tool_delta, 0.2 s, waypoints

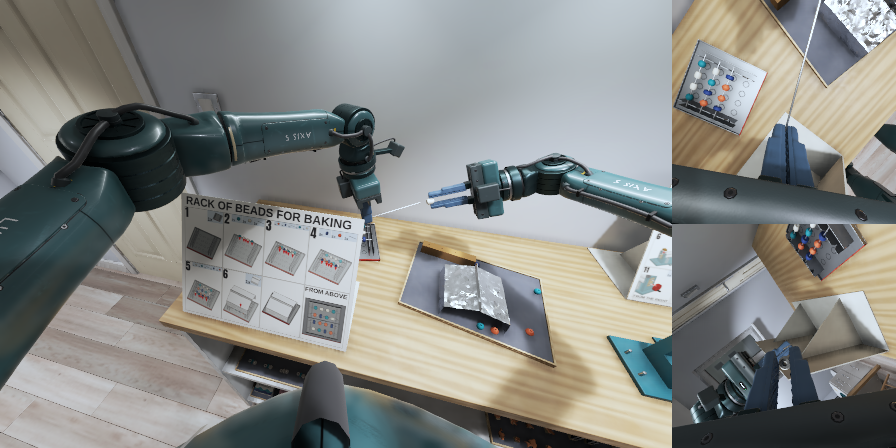R 220 311 442, -90 39 17, 29 85 -43, 13. L 69 344 423, 21 98 4, 20 0 -98, 1. Base. Camera 571, 0 65 76, 100 0 0

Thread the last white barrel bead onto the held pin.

R503500502500500500497 L500500500500500500499 B500500500
